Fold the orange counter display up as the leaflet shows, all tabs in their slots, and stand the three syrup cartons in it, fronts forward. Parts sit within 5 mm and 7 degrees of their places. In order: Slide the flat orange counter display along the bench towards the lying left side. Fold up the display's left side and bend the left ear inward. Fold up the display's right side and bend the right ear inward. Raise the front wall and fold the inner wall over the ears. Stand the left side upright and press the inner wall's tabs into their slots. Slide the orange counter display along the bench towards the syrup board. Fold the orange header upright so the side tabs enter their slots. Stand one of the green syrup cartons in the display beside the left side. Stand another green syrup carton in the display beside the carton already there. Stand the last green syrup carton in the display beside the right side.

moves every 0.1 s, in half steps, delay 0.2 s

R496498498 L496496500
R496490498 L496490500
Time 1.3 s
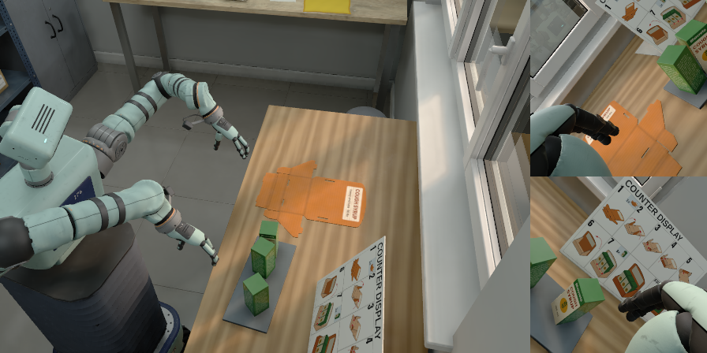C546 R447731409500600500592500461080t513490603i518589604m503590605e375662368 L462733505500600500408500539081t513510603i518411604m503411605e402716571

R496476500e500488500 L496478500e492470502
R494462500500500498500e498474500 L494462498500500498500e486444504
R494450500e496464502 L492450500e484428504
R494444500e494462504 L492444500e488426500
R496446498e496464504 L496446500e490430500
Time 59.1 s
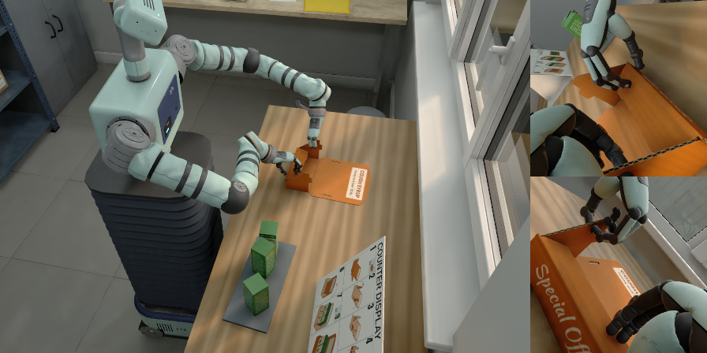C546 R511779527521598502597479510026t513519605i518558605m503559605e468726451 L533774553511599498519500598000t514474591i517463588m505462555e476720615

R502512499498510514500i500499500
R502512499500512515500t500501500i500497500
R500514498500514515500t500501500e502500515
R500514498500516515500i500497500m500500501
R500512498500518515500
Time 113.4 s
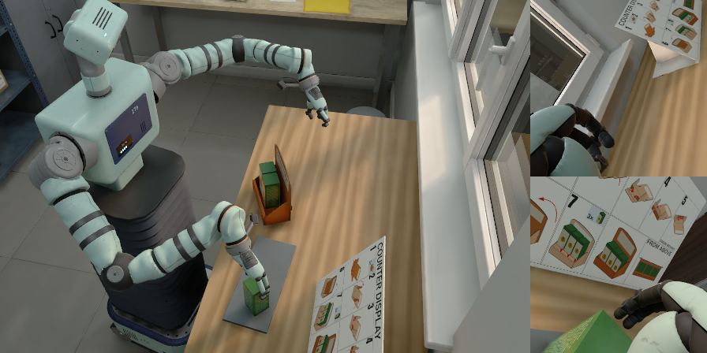C546 R483758403500600500556500417066t513500604i518578605m503579606e401731396 L531725527506599491442510580031t512491591i513431591m505463562e466700601

hold
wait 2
R498498498t500506500i500494500m500495500
Rt500511500i500489500m500489500
Rt500512500i500488500m500488500
Rt500511500i500488500m500488500
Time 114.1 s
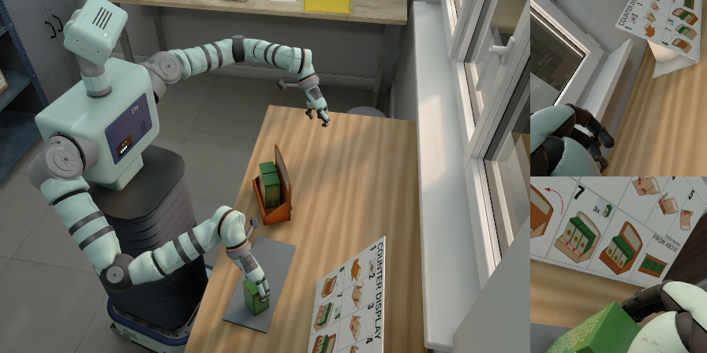C546 R483762403500600500556500417064t513501605i518577605m503578606e400733397 L531725527506599491442510580031t512491591i513431591m505463562e466700601

Rt500506500i500501500m500494500
Rt500503500i500499500m500500499
Rt500508500i500497500m500499499
Rt500511499i499493499m500497499
R496488500
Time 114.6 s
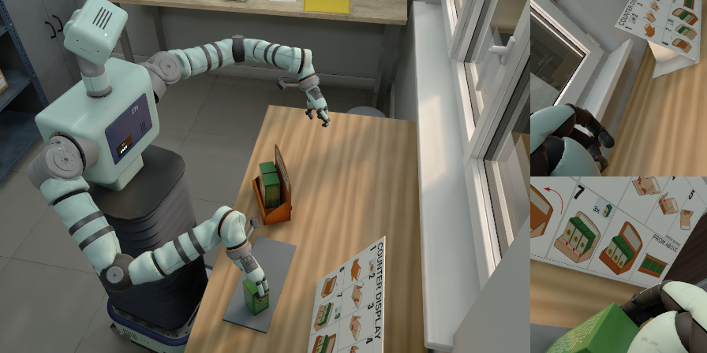C546 R483762403500600500556500417047t513508605i518568606m503568606e400733397 L531725527506599491442510580031t512491591i513431591m505463562e466700601

R498472500t501511499i500492499m500494499e506486494
R496452508500496500500i500492499
R493432522498488498500
R488436550496474496500
R483460585496454496500
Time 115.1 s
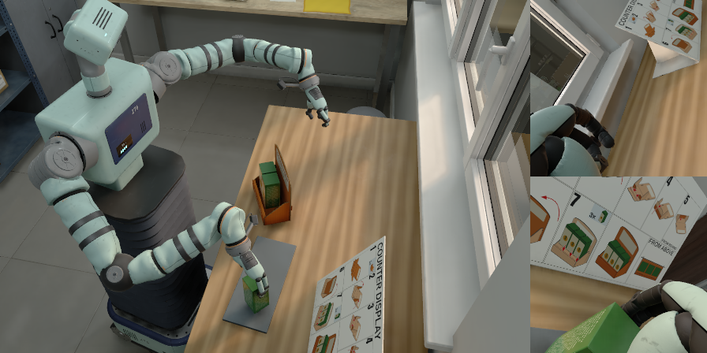C546 R483757404500600500557500418045t513510605i518567605m503568606e401731396 L531725527506599491442510580031t512491591i513431591m505463562e466700601

R477480607494442494500
R476488615496440492500
R476490615496440492500
R476490615498438492500
R476490615500438492500
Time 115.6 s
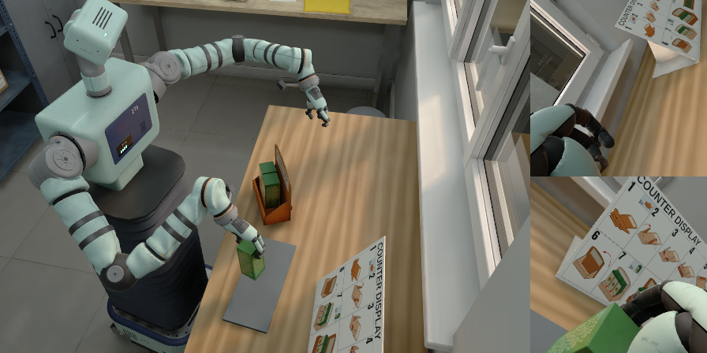C546 R478748427506600496585493448045t513510605i518567605m503567606e401732396 L531725527506599491442510580031t512491591i513431591m505463562e466700601

R475488613500438490500e510498508
R479488611500440490500
R485492611502446492500t499512498m501496499
R497496604502460494500
R515502594502478496500
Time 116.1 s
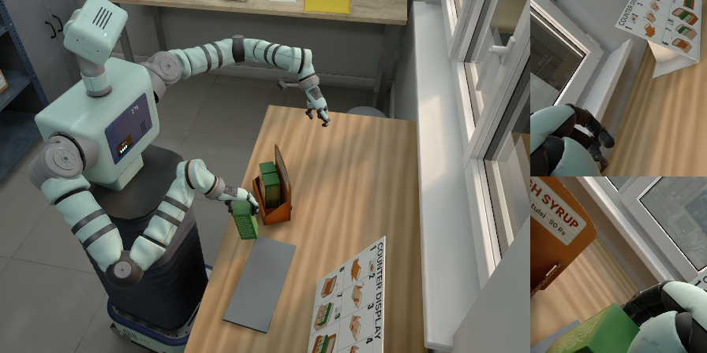C546 R473746458516599499599484503045t513510605i518567605m503567606e403733399 L531725527506599491442510580031t512491591i513431591m505463562e466700601

R522504575
R518504551502498500500
R509500530
Rt501511499
R498496500
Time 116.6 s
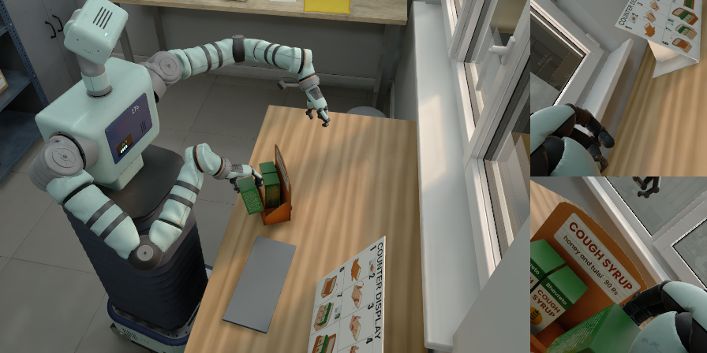C546 R476746479518598503596481521045t512510604i518567605m504568605e412734412 L532725527506599491442510580031t512491591i513431591m505463562e466700601

hold
hold
R512498504
R528502507
R542504509502502500500
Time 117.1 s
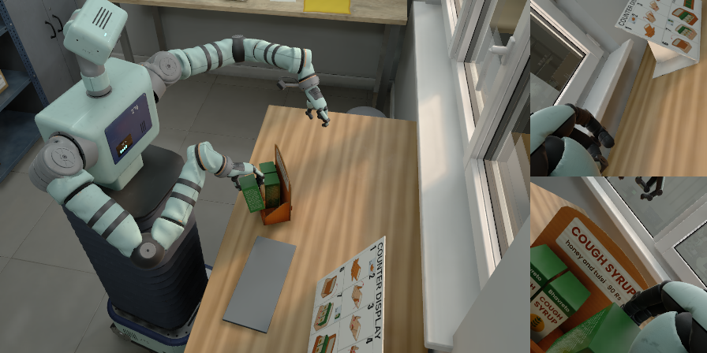C546 R477747482518598504596481521045t512510604i518567605m504568605e413734413 L531725527506599491442510580031t512491591i513431591m505463562e466700601

R550506510
R546514511502502498500
R538526509t502511499m499495499
R522538505
R506546502
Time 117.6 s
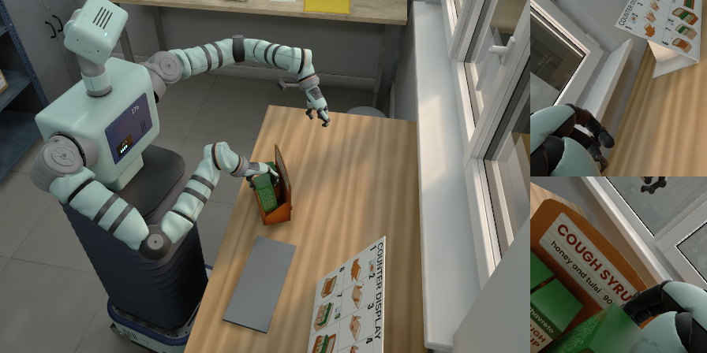C546 R488749484518598505596482520045t512510604i518567605m504568605e418732418 L531725527506599491442510580031t512491591i513431591m505463562e466700601

R498542500
R498532498
R496520498
R496510498
hold
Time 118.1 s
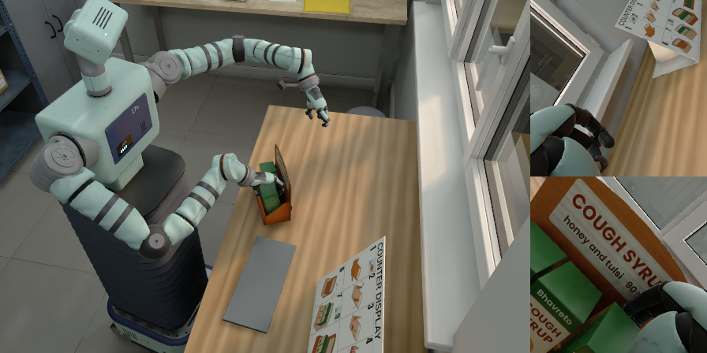C546 R493761485519598505596481520045t513509604i518567605m503567605e416735421 L531725527506599491442510580031t512491591i513431591m505463562e466700601

hold
R498498500t500509500i500495500m500497500
Rt500503500i500498500m500499500
Rt500499500i500501500m500501500
Rt500499500i500501500m500501500
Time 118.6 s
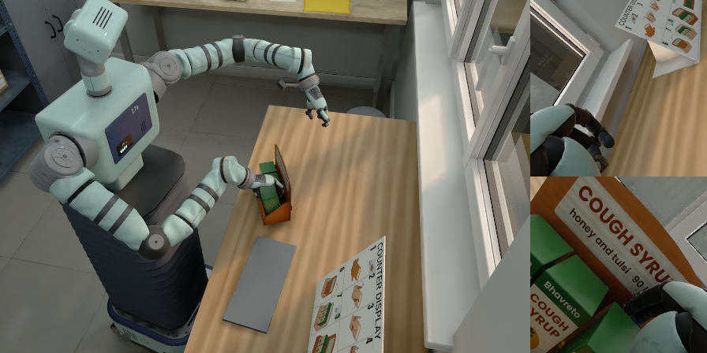C546 R492763486519598505596481520045t513509604i518567605m503567605e415736421 L531725527506599491442510580031t512491591i513431591m505463562e466700601

Rt500498500i500502500m500502500
Rt500498500i500502500m500502500
Rt500495500i500506500m500506500
Rt500492500i500509500m500509500
Rt500494500
hold
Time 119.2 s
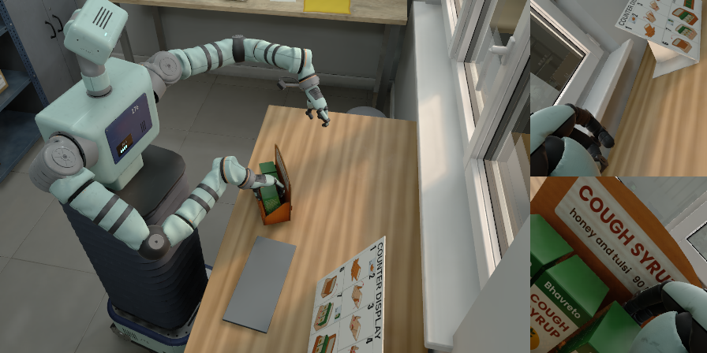C546 R493763486519598505596481520052t513506604i518571605m503571606e416736421 L531725527506599491442510580031t512491591i513431591m505463562e466700601

R496494498t499499500m501501500
R496486498
R496478498
R492468498e510486494
R484456496
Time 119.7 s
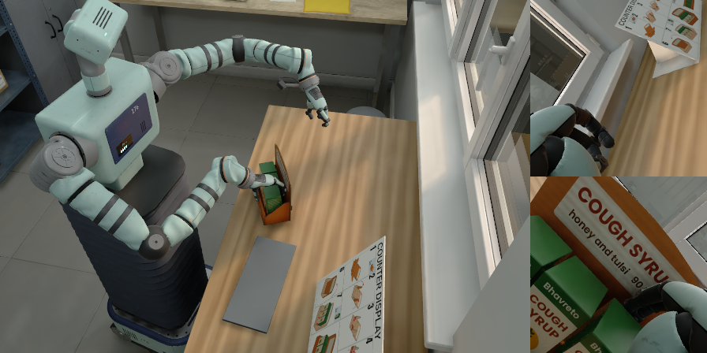C546 R492762485519598505596481520066t513500605i518579605m503578606e416736421 L531725527506599491442510580031t512491591i513431591m505463562e466700601

R466444491
R449434482
R444434452
R447440420
R459452395
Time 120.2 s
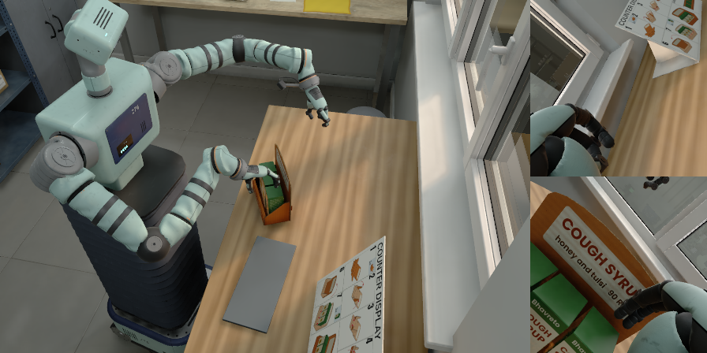C546 R487752484519598505596480519066t513500605i518579605m504578606e416733416 L531725527506599491442510580031t512491591i513431591m505463562e466700601

R470466381
R474472379
R477474389
R481480417
R486488446
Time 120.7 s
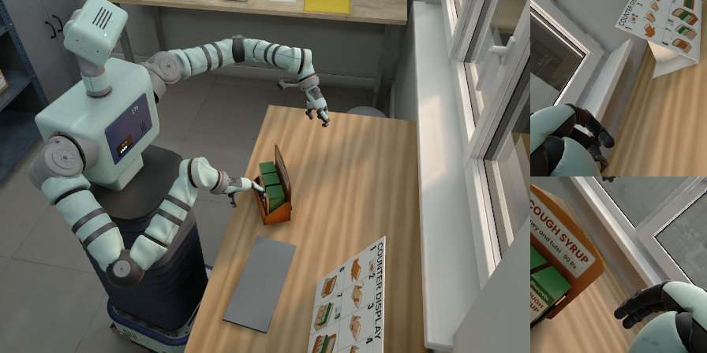C546 R476739456519598505596480520066t512500605i518579605m504578606e402729395 L531725527506599491442510580031t512491591i513431591m505463562e466700601

R493492474
hold
R498498498
hold
hold
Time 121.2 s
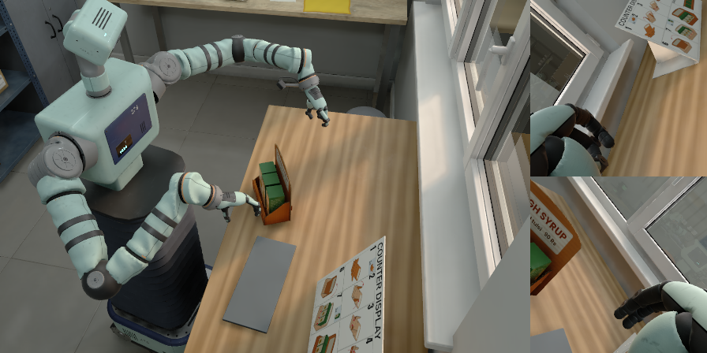C546 R474736443519598505596481520066t512500605i518579605m504578606e394725387 L531725527506599491442510580031t512491591i513431591m505463562e466700601

hold
hold
hold
hold
hold
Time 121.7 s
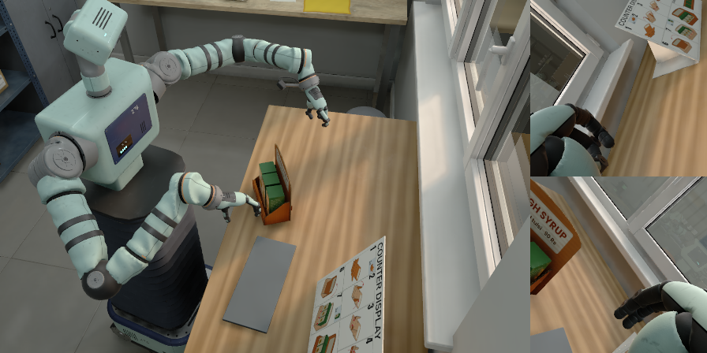C546 R474736443519598505596481520066t512500605i518579605m504578606e394725387 L531725527506599491442510580031t512491591i513431591m505463562e466700601

hold
hold
hold
hold
hold
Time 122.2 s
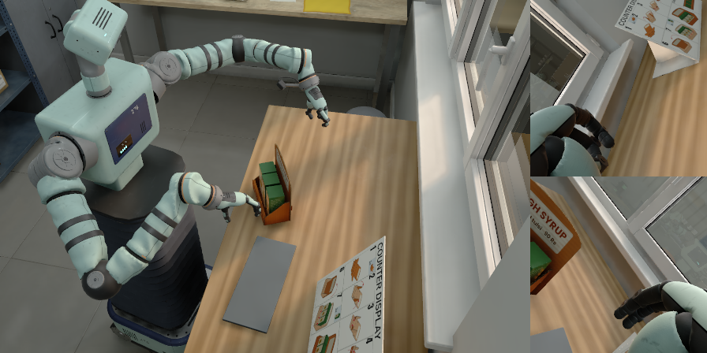C546 R474736443519598505596481520066t512500605i518579605m504578606e394725387 L531725527506599491442510580031t512491591i513431591m505463562e466700601

done
